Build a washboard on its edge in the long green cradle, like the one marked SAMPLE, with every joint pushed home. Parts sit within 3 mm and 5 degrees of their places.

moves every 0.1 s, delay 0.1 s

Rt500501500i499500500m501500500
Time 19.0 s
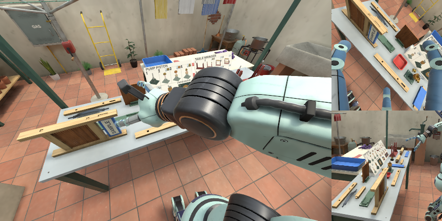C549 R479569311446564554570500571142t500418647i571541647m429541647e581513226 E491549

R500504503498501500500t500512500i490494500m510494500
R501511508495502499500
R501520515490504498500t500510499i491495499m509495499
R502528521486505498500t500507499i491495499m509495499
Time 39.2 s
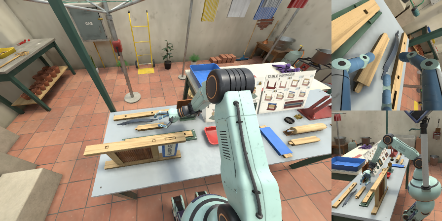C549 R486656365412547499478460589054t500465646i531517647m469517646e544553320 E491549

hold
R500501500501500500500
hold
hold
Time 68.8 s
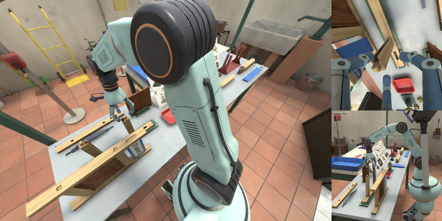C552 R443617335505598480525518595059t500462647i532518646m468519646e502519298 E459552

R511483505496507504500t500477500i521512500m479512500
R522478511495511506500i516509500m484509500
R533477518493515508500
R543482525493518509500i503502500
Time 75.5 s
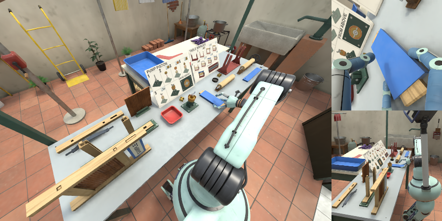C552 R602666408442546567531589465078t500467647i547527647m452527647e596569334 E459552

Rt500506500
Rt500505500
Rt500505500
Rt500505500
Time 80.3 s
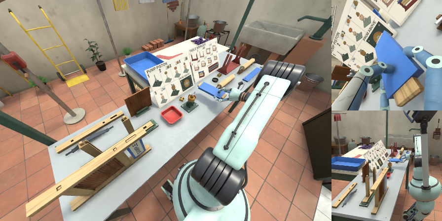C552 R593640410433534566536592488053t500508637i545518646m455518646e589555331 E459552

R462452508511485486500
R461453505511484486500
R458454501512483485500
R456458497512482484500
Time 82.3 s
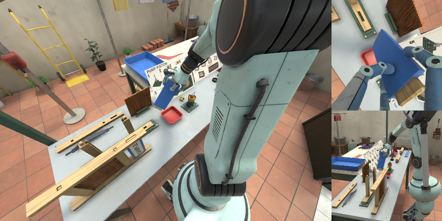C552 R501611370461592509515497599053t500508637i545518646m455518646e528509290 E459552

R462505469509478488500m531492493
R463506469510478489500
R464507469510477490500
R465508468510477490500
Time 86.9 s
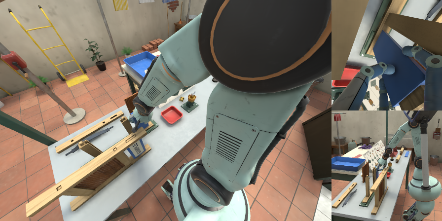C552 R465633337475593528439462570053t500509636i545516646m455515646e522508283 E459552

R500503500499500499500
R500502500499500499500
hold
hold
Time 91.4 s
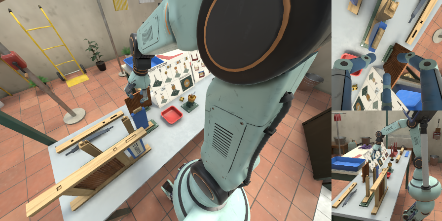C552 R461605359474596497438486577044t500470647i526515647m474515647e517513296 E459552

R480521555485497507500t500507498i492496497m508496497
R483523549487497507500t500514495i484491493m516491493
R486523542489498507500t500503499i496498499m504498499
R491520528492499506500t500495502i506503503m494503503
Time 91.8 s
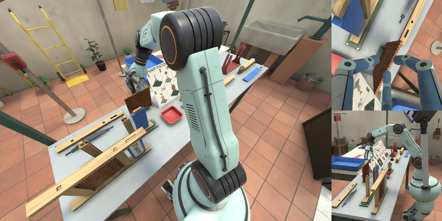C552 R453613381466590474436498577019t500481643i514508642m486508642e508532324 E459552

R496516517494499504500
R498508507t500496502
R499503502
R500501500
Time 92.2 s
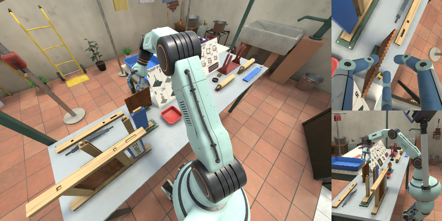C552 R450618387462587467435500576036t500473647i522513646m477513646e507539331 E459552

hold
hold
hold
R501508499
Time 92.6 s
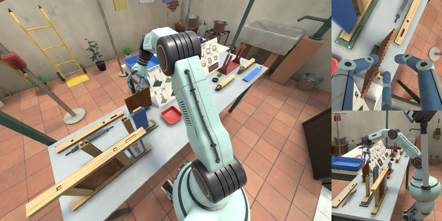C552 R451618387462587468435500576037t500474647i523513646m477513646e507539331 E459552

R503515499499499500500
R503517499
R502516500
R501514500
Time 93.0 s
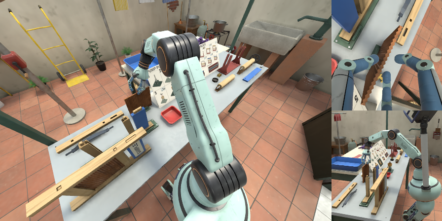C552 R452625387462586466434501575037t500474647i523513646m477513646e506541333 E459552

R500514499
R500513500
R500510500
R500506500
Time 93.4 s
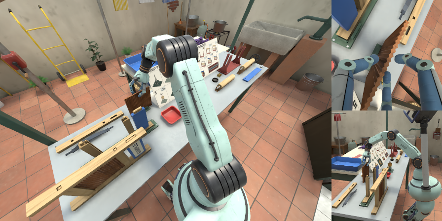C552 R452630387462586466434501575037t500474647i523513646m477513646e506542334 E459552

hold
hold
Rt500505500i496498500m504498500
hold
Rt500505500i496498500m504498500
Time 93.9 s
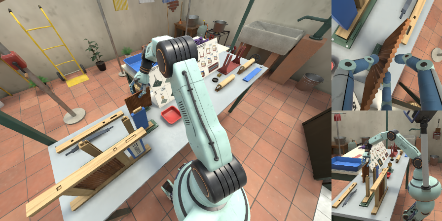C552 R452631387462586466434501575033t500476647i521512646m478512646e506543334 E459552

Rt500505500i496498500m504498500
Rt500505500i496498500m504498500
Rt500505500i496498500m504498500
Rt500505500i496498500m504497500
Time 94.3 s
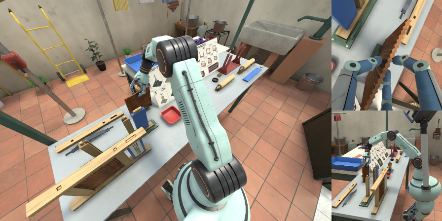C552 R452631387462586466434501575022t500482647i517510647m483510647e506543334 E459552

Rt500505500i496497500m504497500
Rt500501500i496497500m504497500
Ri495497500m500500499
Rt500500499i495497499m499500499
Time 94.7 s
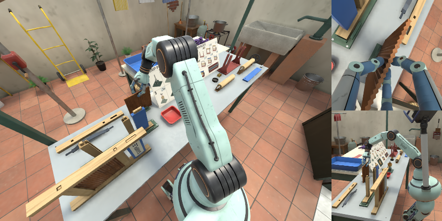C552 R452631387462586466434501575015t500485647i514508647m486508647e506543334 E459552

Ri495496499
Ri495496499
Ri495496499
Ri495496499
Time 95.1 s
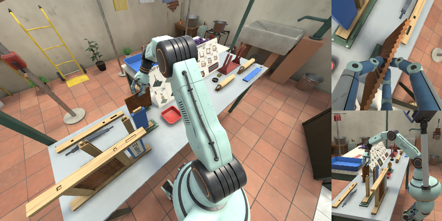C552 R452631387462586466434501575013t500483647i508506648m485508646e506543334 E459552

Ri498497499
Rt500506498i494495496m505497498
Rt500511495i489492492m510494495
Rt500513494i486490490m513493493
Ri489490492m509494495
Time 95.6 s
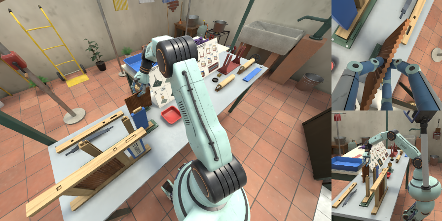C552 R452631387462586466434501575007t500485647i505506646m490506644e506543334 E459552

Rt500512494i491489493m506495496
hold
Rm505494497
R500499500
R500496500i492488493
R500492500
R500485500
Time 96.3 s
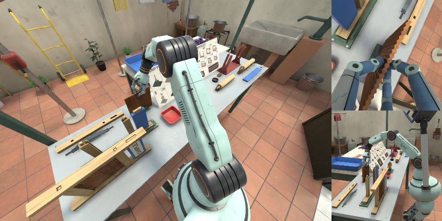C552 R452630387462586466434501575006t500485647i504506646m491506644e506542333 E459552

R500478500
R500471500i493487493
R499466498
R495465489
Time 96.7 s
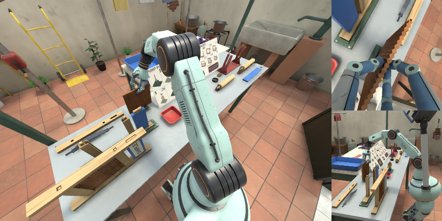C552 R451620387462586467434500575006t500485647i504505646m491506644e507538331 E459552

R488464477
R482464465499499499500t500513494i494487494m504495497
R478464457
R477465454500498500500
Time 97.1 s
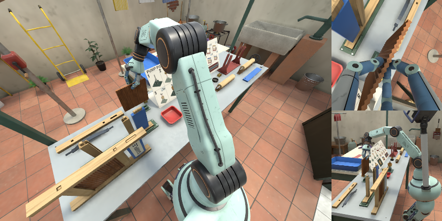C552 R446604375463587466434501575006t500484647i504505646m491505644e507528319 E459552

R478464452
R479464452500499501500
R479464451500499502500i495487493m503495497
R480465452500500502500
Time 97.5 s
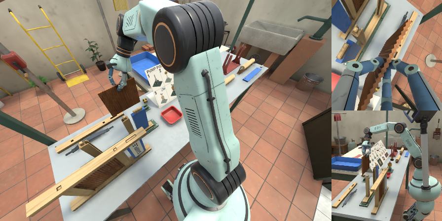C552 R437591357463587466433500574006t500484647i504505646m491505644e508521307 E459552

R480465451500500502500
R481466450500500503500
R484468450
R490473452499500501500
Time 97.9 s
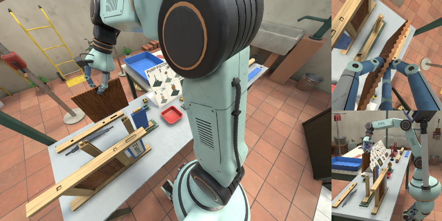C552 R428574333460586468433497574006t500484647i504505645m491505644e514512290 E459552

R497479455498500500500
R503489466498501498500
R506498479498501497500
R504501490t500514493i496487495m502495498
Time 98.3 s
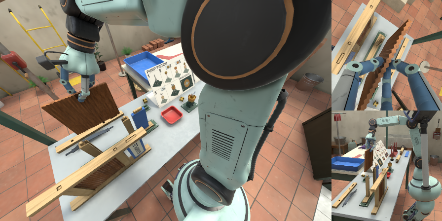C552 R427567316461586467434499575006t500484647i504505645m491505644e520509283 E459552

hold
hold
hold
R500504502499498498500
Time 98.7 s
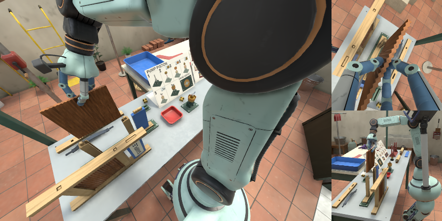C552 R428568314462586466434500575006t500484647i504505646m491505644e520509283 E459552

R499508502498497497500
R498509502498498497500
R499509501
R500508500
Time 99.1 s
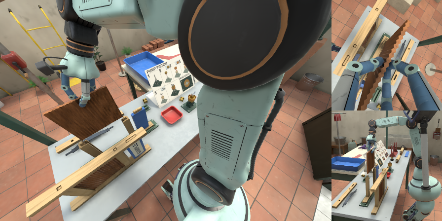C552 R427571315466587463432505573006t500484647i504505646m491505644e517510285 E459552

R501508500
R500508501t500515492i496488494m501494498
R500508500
R500508500
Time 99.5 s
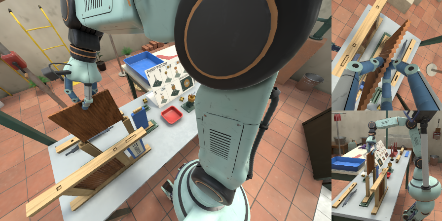C552 R427574315466587463432504573006t500484647i504505646m491505644e517510285 E459552

R500508500
R500508500
R500508500
R500507500
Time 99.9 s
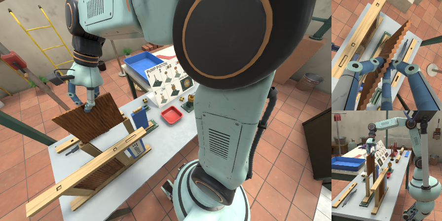C552 R427578315466587463432505573006t500484647i504505645m490505644e516510286 E459552

R500506500
hold
R501501500
hold
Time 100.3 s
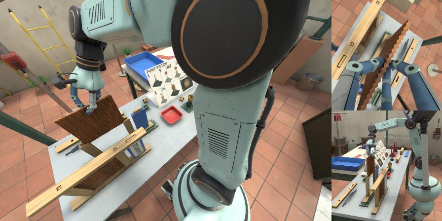C552 R427581315466587463432504573006t500484647i504505645m490505644e516510286 E459552

hold
hold
R500510500
R500521500
